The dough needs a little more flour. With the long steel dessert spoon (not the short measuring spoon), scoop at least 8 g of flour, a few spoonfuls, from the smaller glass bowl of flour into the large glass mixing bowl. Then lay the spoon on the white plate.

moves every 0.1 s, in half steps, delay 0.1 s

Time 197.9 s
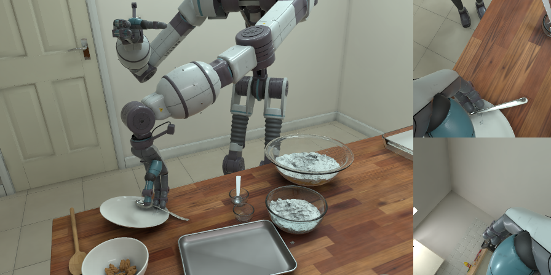C526 R451533524577492437436490424119t521486652i530630654m506630655e413601675 L454646452494575434485434426090t521496653i531387654m506383652e537555524

L517450528m499493501
L528432518i499502500m499498501
L538424511i499511502m499502502
L551422504i499512502m500511501e572450460
L561426499m500512501
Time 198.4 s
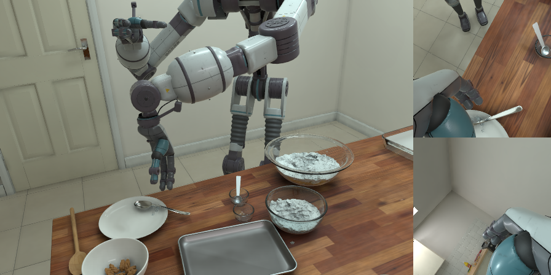C526 R451533524577492437436490424119t521486652i530630654m506630655e413601675 L461631457493574433485433427096t521496653i530383654m505377654e554548513

L571428493
L573434492
L569438491i500501500
L560448492
L543462496
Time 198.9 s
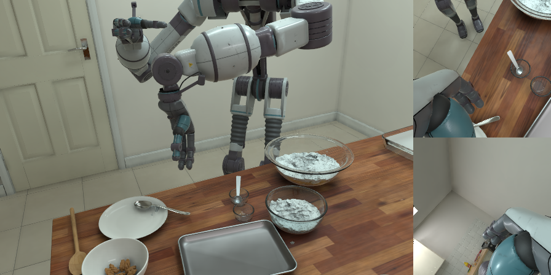C526 R452533524577492437436490424119t521486652i530630654m506630655e413601675 L478613456493574433484433427088t521496653i530388654m505388654e575537505

L526478497e524482494
L511490497
hold
hold
hold
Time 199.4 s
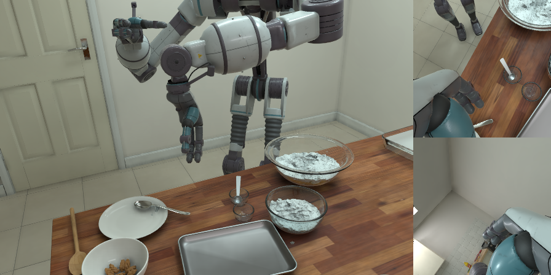C526 R451533524577492437436490424119t521486652i530630654m506630655e413601675 L483609455494574434484433427088t521496653i530388654m505388654e582533503

L494504498501498504500i500499500
L486510498502494509500t500504500i500496500m500496500
L474520497502490515500t500507500i500492500m500493500
L464526494502486523500t500510500i500491500m500490500
L460532493502484528500t501511500i500491500m500489500
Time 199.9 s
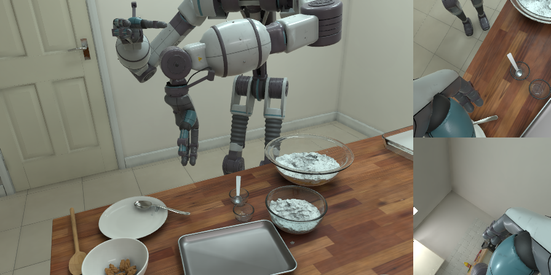C526 R451533524577492437436490424119t521486652i530630654m506630655e413601675 L479611455491575434494433426099t521501653i530382654m505382654e581535504

L459532492504484530500t501510499i500491499m500489500
L457532492503484532500
L456532494501484532500t500503499i500496499
L455534496501486532500i500498500e509536505
L456534494501486532500
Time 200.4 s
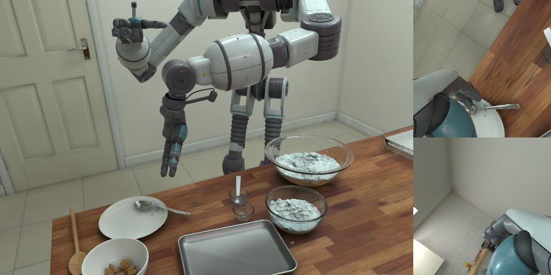C526 R451533524577492437436490424119t521486652i530630654m506630655e413601675 L468619453482573434523438425119t521513652i530371653m505370655e582545505

L458538494503484532500
L456540494503484532500
L458546494502486530500
L462552495501488527500
L468550497500490523500
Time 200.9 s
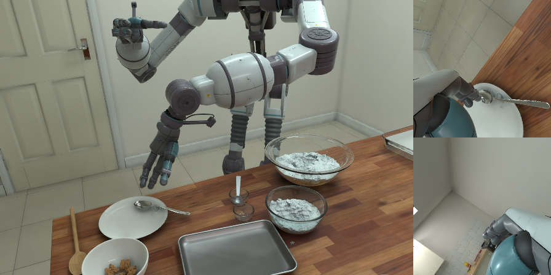C526 R451533524577492437436490424119t521486652i530630654m506630655e413601675 L457630451473569433548449429119t521514652i530370653m505370655e581556508

L478546498499492516500
L486534498499496510500
L492522500500498506500
L496510501
L498502501499500502500
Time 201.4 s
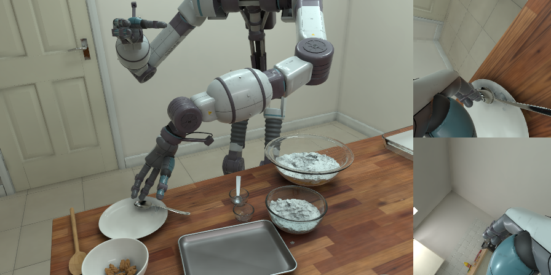C526 R451533524577492437436490424119t521486652i530630654m506630655e413602675 L452639450470567432557455431119t521514652i530370653m505370655e579565512

hold
hold
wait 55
L501506498
L501512498
L501518498e495502503
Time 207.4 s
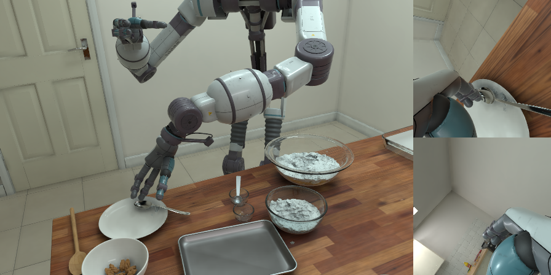C526 R451533524577492437436490424119t521486652i530630654m506630655e413601675 L452639450470566432557455431119t521514652i530370653m505370655e579566512

L499522496
L498522493
L497524495
L494512492
L491506489
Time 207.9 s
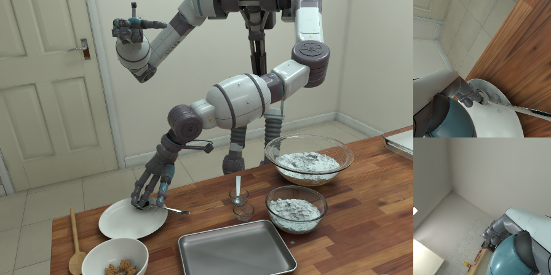C526 R451533524577492437436490424119t521486652i530630654m506630655e413601675 L451644449469566432557456431119t521514652i529371654m505370655e577567513

L485504485
L480502482
L477502479
L477502479i501499500
L479502479
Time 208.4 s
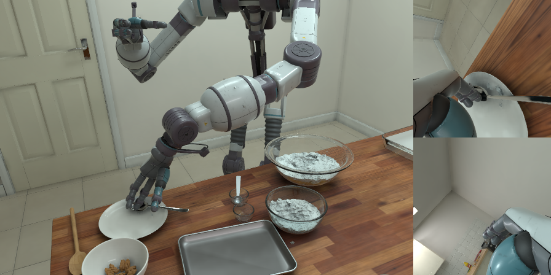C526 R451533524577492437436490424119t521486652i530630654m506630655e413601675 L447645445469567432557456431119t521514652i529371654m505370655e570568515

L477502479i501499500
L477502477
L477502479
L479502479
L480502482i501499500
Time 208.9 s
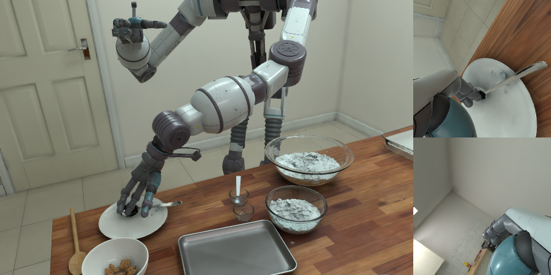C526 R451533524577492437436490424119t521486652i530630654m506630655e413601675 L442645440469567433557456430119t521514652i530370653m505370655e559567518

L487502486
L492502491
hold
Li501500500
hold
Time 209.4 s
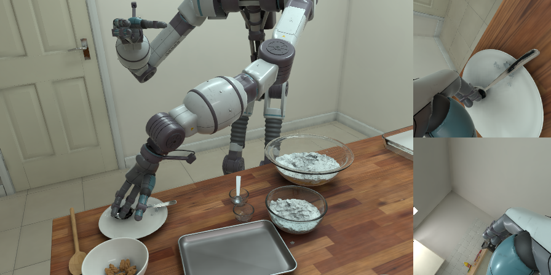C526 R451533524577492437436490424119t521486652i530630654m506630655e413601675 L439645437469567433557456430119t521514652i530370653m505370655e552566520

hold
hold
hold
Li501498499
hold
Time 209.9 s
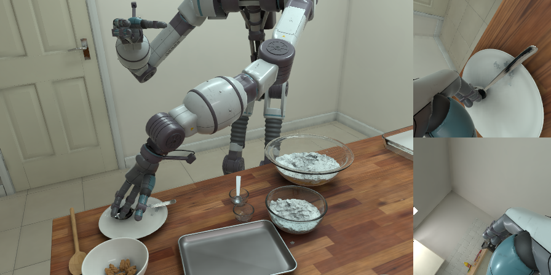C526 R451533524577492437436490424119t521486652i530630654m506630655e413601675 L439645437469567432557456431119t521514652i530371654m505370655e552566520

Li501497499
hold
Li501495498
Li501495498
hold
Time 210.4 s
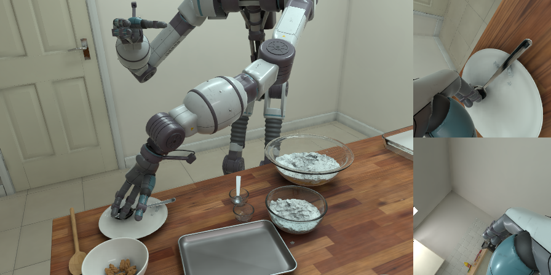C526 R451533524577492437436490424119t521486652i530630654m506630655e413601675 L439645437469567432557456431119t521514652i530372654m505370655e552566520

Li501494498
hold
Li501494498
hold
hold
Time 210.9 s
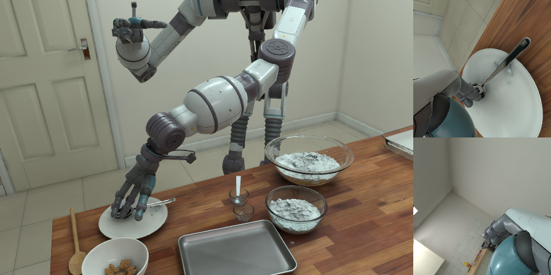C526 R452533524577492437436490424119t521486652i530630654m506630655e413601675 L439645437469567432557456431119t521514652i530370653m505370655e552566520

hold
Li502496499
hold
hold
hold
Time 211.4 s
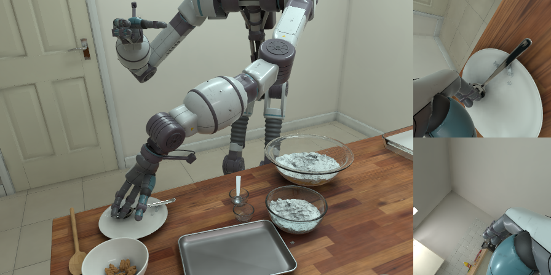C526 R451533524577492437436490424119t521486652i530630654m506630655e413601675 L439645437469567432558456431119t521514652i530370653m505370655e552566520

Li501497499
hold
hold
hold
hold
Li502498499
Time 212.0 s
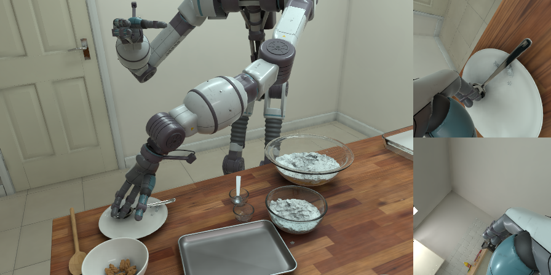C526 R451533524577492437436490424119t521486652i530630654m506630655e413601675 L439645437469567432557456431119t521514652i530369653m505370655e552566520

hold
L500500500
L500496500
L501490502i501499500
L503482503
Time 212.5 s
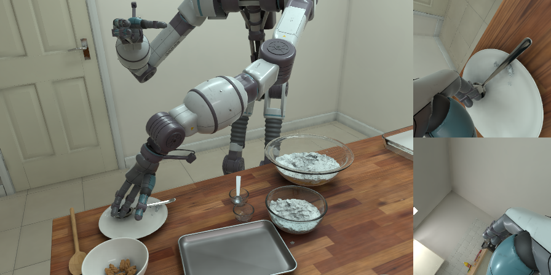C526 R451533524577492437436490424119t521486652i530630654m506630655e413601675 L439645437469567432557456431119t521514652i531368653m505370655e553566520

L505468504i499502501e526482482
L507454506i499503501e531474478
L515440513i499502501
L529432521
L542426529
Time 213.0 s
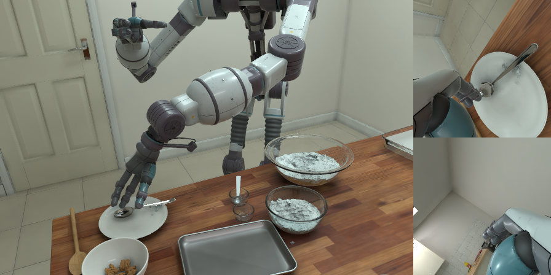C526 R451533524577492437436490424119t521486652i530630654m506630655e413601675 L440635439470566431557455431119t521514652i530370653m505370655e561561515

L550424535
L554424538e592464470
L554424538e586460475
L550430537
L543436531
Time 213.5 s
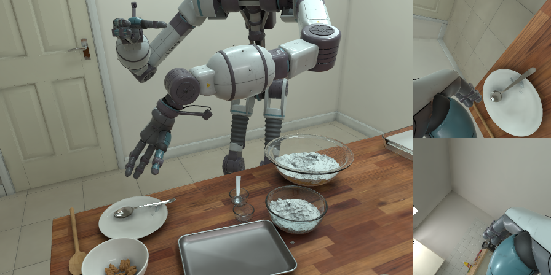C526 R451533524577492437436490424119t521486652i530630654m506630655e413601675 L453615448470566431557455432119t521514652i530372654m505370655e584553507

L533454524
L519470514
L509486507
hold
hold
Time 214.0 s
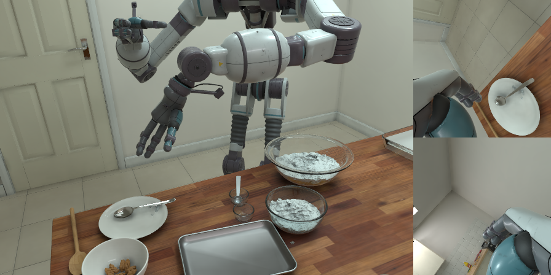C526 R452533524577492437436490424119t521486652i530630654m506630655e413601675 L461604453469566431557455431119t521514652i530372654m505370655e595548505

hold
hold
hold
hold
hold
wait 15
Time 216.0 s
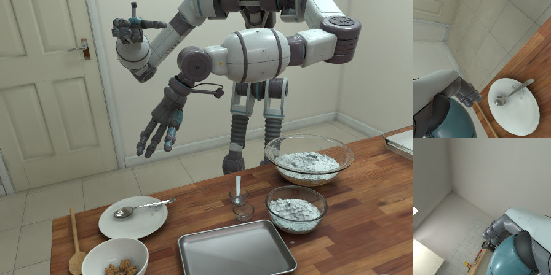C526 R451533524577492437436490424119t521486652i530630654m506630655e413601675 L461604453470566432557455431119t521514652i530372654m505370655e595548505

hold
hold
hold
hold
hold
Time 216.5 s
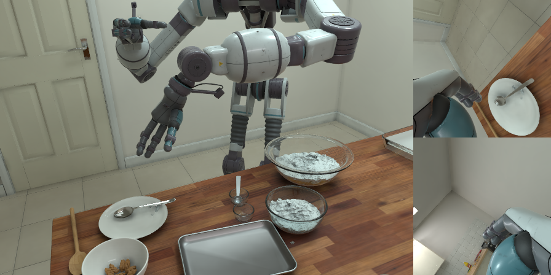C526 R451533524577492437436490424119t521486652i530630654m506630655e413601675 L461604453470566432557455431119t521514652i530372654m505370655e595548505

hold
hold
hold
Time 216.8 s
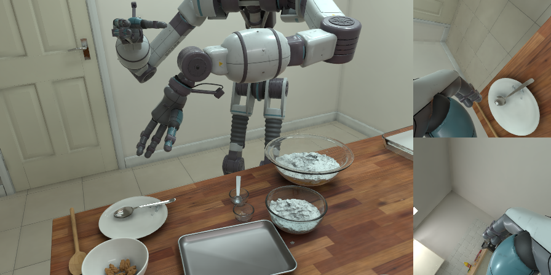C526 R451533524577492437436490424119t521486652i530630654m506630655e413601675 L461604453470566432557455431119t521514652i530372654m505370655e595548505

hold
hold
hold
hold
hold
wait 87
done
